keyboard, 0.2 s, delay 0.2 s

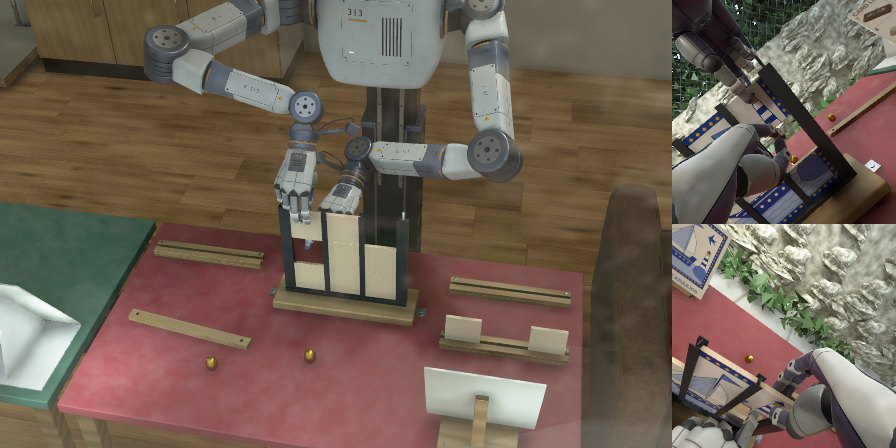R -106 1170 1439, 0 100 -3, -25 -3 -97, 17, tips 15 31 125, 24 63 125, 7 63 125, -10 41 62, -22 40 56. L -70 1288 1479, -21 87 -46, 35 50 79, 0, tips 33 -78 95, 29 -109 122, 5 -40 64, -10 -38 59, -22 -37 55. Base. Camera 1419, -2 64 77, 100 4 0

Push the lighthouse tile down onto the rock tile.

R> r10 little 1 0 1 L> f7
